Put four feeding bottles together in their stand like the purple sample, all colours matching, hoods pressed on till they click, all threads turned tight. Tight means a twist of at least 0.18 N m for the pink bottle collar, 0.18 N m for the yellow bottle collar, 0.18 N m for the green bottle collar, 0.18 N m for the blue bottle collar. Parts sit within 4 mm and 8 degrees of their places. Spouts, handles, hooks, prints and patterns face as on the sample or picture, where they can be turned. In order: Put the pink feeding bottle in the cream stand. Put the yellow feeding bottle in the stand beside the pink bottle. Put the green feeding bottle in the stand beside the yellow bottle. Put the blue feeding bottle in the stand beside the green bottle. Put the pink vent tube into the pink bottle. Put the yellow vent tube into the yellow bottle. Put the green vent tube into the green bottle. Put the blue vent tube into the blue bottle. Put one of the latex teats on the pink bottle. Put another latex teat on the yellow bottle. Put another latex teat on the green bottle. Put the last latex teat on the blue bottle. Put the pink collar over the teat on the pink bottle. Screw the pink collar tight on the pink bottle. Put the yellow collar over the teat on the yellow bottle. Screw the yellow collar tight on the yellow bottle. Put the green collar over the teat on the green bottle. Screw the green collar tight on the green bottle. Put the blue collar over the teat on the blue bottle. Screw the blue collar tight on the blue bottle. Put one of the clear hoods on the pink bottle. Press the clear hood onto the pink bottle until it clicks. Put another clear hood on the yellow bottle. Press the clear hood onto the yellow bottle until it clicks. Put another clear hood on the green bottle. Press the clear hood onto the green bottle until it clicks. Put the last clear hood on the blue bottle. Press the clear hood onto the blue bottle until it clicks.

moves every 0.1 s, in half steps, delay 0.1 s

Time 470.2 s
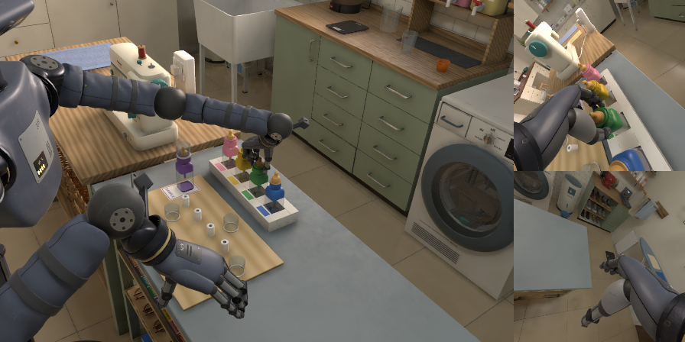C535 R483649377500600500600500506096t515488623i521606624m504606625r487607622l472604602e403640333 L509708559500600500556500417040t515482625i524428626m506426626r490460566l478461559e445653552

Lt504461486i498516496m499517493
Lt504460484i498518494m499519492r500500497l501500497
Lt504459483i497522493m499523491r500500497l501500498
L500500500t504460484l501500498
Li497522494r500500497l500500498
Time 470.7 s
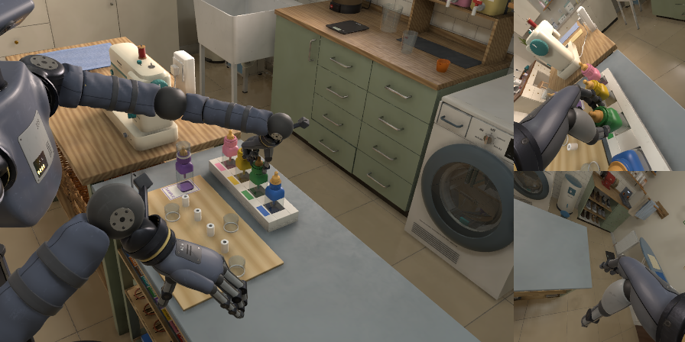C535 R482649377500600500600500506096t515488623i521606624m504606625r487607622l472604602e403640333 L509708559500600500556500417037t515478624i524428625m506426625r490460562l479461556e445653552

L500500500500504500500l500500498
L500502500500526500500e487504528
L500502500500554500500t504460484i498521494r500499497l500499498
L499502503500580500500t503461485m500521492
L499502503500598500500e448498588
